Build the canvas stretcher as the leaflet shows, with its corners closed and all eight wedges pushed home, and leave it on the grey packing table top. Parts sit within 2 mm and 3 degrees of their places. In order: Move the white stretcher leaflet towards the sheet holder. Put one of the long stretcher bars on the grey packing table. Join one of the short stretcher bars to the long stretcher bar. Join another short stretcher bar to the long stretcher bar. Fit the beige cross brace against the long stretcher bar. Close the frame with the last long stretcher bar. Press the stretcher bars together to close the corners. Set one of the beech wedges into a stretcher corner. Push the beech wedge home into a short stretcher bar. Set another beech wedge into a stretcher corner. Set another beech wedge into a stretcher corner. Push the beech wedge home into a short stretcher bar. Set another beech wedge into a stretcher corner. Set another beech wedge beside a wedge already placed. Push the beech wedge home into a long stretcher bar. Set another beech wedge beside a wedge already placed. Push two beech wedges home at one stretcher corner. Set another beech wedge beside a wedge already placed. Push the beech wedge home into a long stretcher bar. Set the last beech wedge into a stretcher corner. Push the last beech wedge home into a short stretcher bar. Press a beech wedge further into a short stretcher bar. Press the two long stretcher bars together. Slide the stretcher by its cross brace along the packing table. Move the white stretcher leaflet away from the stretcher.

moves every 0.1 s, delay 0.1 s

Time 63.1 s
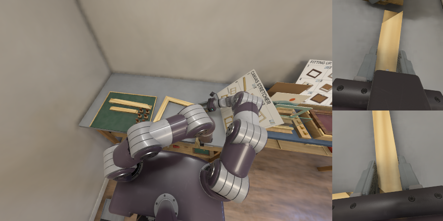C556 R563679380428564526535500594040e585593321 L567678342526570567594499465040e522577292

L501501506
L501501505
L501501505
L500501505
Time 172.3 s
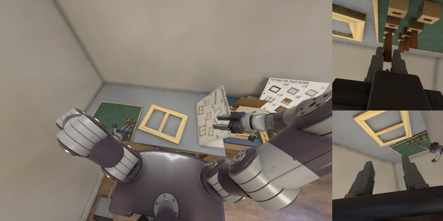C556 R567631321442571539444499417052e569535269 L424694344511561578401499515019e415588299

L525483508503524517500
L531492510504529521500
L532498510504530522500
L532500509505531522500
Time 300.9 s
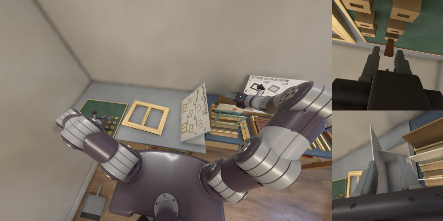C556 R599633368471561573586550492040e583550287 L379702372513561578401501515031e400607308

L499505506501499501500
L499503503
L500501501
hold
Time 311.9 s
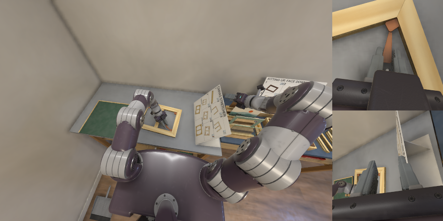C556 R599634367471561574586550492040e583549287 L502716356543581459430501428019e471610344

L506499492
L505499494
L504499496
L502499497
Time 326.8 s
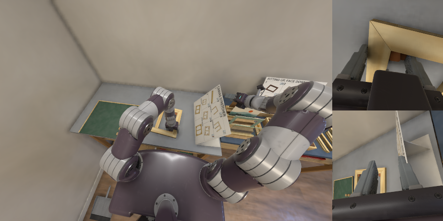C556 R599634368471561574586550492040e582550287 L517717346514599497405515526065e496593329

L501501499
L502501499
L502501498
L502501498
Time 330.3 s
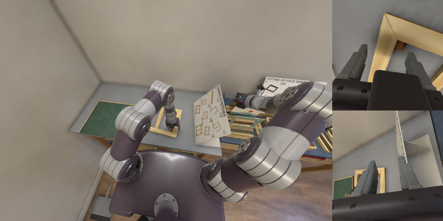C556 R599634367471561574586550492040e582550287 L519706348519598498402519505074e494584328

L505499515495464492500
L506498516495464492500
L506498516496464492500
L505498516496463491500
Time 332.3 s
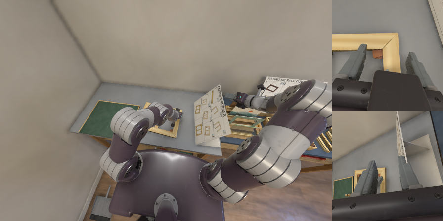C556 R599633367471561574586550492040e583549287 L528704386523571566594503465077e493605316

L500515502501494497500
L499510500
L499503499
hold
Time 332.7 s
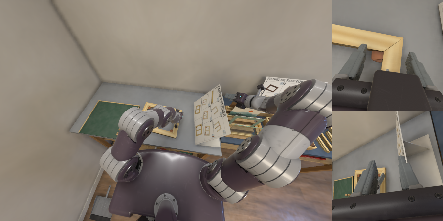C556 R599633367471561573586550492040e583549287 L528709387519570569597499474077e494610316

hold
L500502498
L500504498499501501500
L500506499
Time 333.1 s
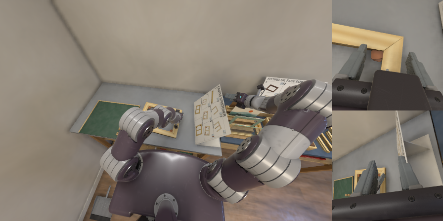C556 R599633367471561574586550492040e583549287 L528710387519570568596500473077e494611317

L500508500
L500508500
L499507500
L499505501
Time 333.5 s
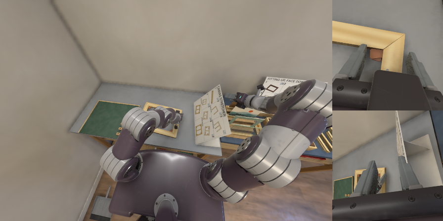C556 R599633367471561574586550492040e583549287 L529714387519571568596500473077e495614317

L499503500
L499502499
hold
hold
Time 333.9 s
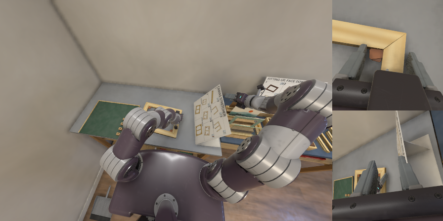C556 R599633367471561574586550492040e583549287 L529715387519571568596500473077e495616318

L499498499500500500488
hold
hold
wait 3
L499499500500500499491
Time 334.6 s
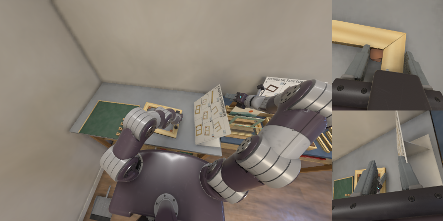C556 R599633367471561573586550492040e583549287 L529715387519571568596500473065e495615318

hold
L499499499
hold
hold
L499499499501501500504
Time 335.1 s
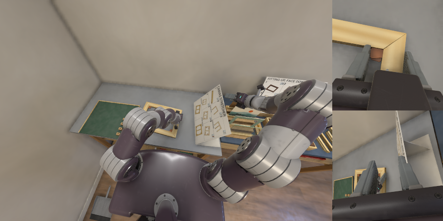C556 R599633367471561573586550492040e583549287 L529715387519571568596499473063e495616318

hold
hold
hold
hold
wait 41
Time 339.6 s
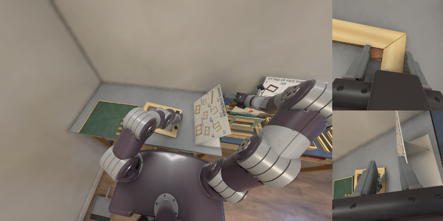C556 R599633367471561574586550492040e583549287 L529715387520570569596499473063e495616317

hold
hold
hold
hold
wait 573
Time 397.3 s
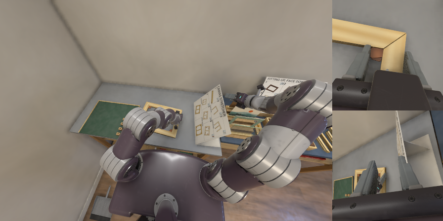C556 R599633367471561574586550492040e583549287 L529715387520570568596499473063e495616317

hold
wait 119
L500499499500500500512
hold
hold
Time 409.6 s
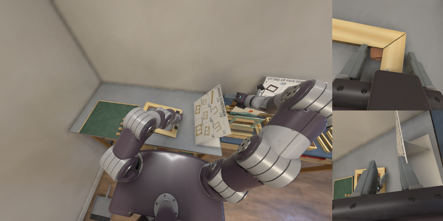C556 R599633367471561573586550492040e583549287 L529715387520570568596499473075e495616317

hold
L498498499
L498494498
L498490497
L499486497
L497483497
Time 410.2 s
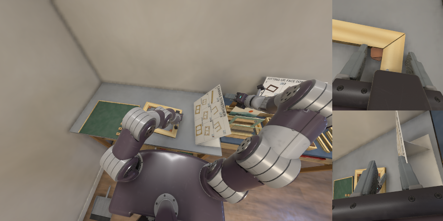C556 R599633367471561573586550492040e583549287 L529712387520570568596499473075e494612317

L494482497
L487485495
L473492491
L460497488500499500474
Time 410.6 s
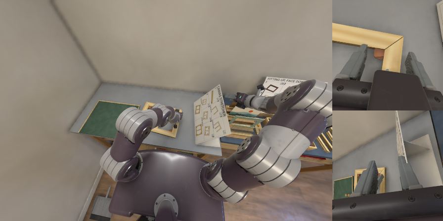C556 R599633367471561573586550492040e583549287 L525705385520570568596499473075e490605315

Re500501501 L453499485e476490498
Re500502500 L451500484e478487504
Re500502500 L450500483e479487510
Re500502500 L452500484e478489512
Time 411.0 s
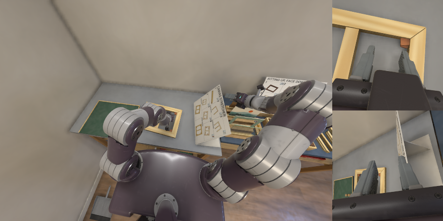C556 R599634367471561573586550492040e583549287 L505705379519570569596499473049e480600316

Re500502500 L458500486e478493509
Re500502500 L466501489e481497508
L477506492e488502508
L488508496e494507506
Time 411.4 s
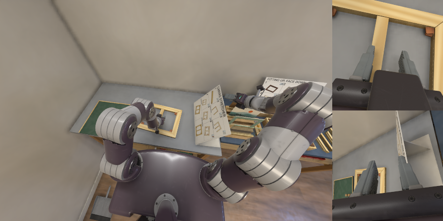C556 R599634367471561574586550492040e583550287 L489707374519570569596500473049e473599320

L495505498
hold
L499499499
hold
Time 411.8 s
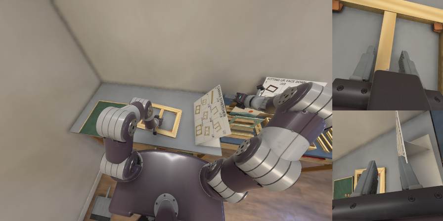C556 R599634367471561574586550492040e582550287 L487708373519570569596500474049e472600320

R495500500500499500500 L499496499
R485503504499495501500 L500487498500502500500
R473508507498491502500 L503481494500507500508
R462515510497487503500 L508487488500518499500
R455522514496485505500 L513495481500528499500
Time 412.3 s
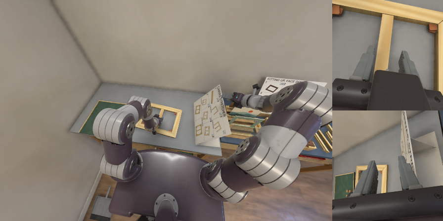C556 R591637370463562569585552499040e582553292 L488703372524570567594500466057e469594319

R450528516494485506500 L515499476500534499500
R450532516491487507500 L516500474499537499500
R451535515488490509500 L516499473500538499500
R453537515486495511500 L515499471500538499500
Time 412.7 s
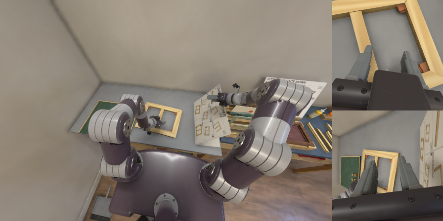C556 R570650377444565552579561509040e580563306 L495703362553570547566500425057e461594322

R454538515482501512500 L514499470500538499500
R454537515478507512500 L512499470500538500500
R455537515474513513500 L511499470500538500500
R458536515472518513516 L510500471499536500500
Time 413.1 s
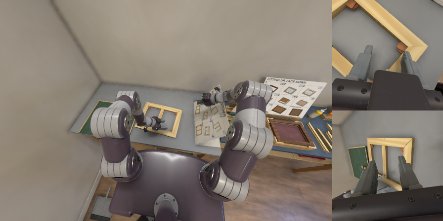C556 R549667383434567534567573486040e573578320 L501702350570571512516501401057e459594328

R463534514471521512500 L508503474499532500500
R467532513471523511500 L506506479499525499500
R470530512472525510500 L503512488500514499500
R472528511472526509500 L501515495500505500500
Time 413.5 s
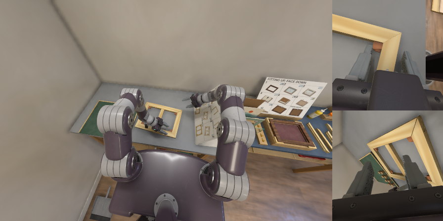C556 R533682389431568524542565437056e565593329 L504705340569570482475500403057e462598332

R473526511472526508500 L500509498
R475526511472526508500
R476525510473527508500
R478525510474526508500
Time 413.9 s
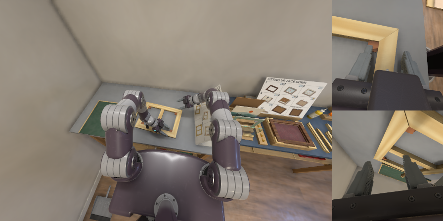C556 R522694394431570521506533406056e559606332 L504708340568570481473500404057e463601333

R481524509477523507500
R486524506482519505500
R493523503490512502500
R498519501497505501500
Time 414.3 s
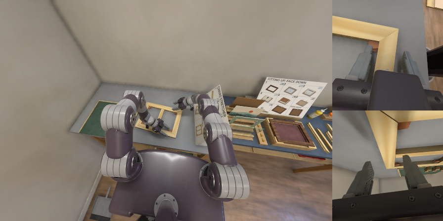C556 R514705397432571519475502403056e554621333 L504708340568570481473500404057e463601333

R501510500
R501502500
hold
R500499498500501500500
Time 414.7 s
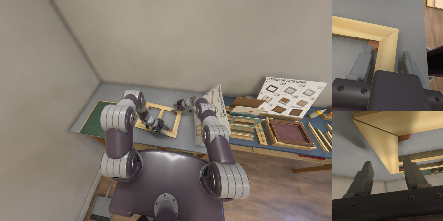C556 R514709398432570520473501404056e554625332 L504708340568570481473500404057e463601333

hold
hold
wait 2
L501499499
R500498498
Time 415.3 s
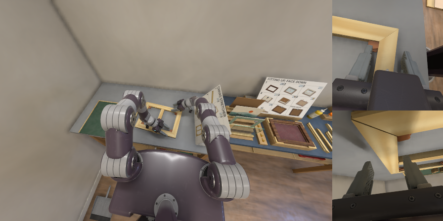C556 R514709398432570520472500404056e554624332 L504708340568570481473500404057e463601333

hold
hold
R498502498 L500503499
R497505498500499500500 L499507499501501500500
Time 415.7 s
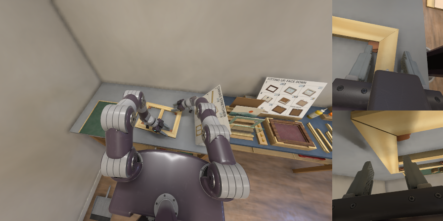C556 R514709398432570520472500404056e554624332 L504709340568570481473500404057e463601333

R498509498 L499511499
R499512499 L499513498
R500511499 L500511499
R500507498 L500508499
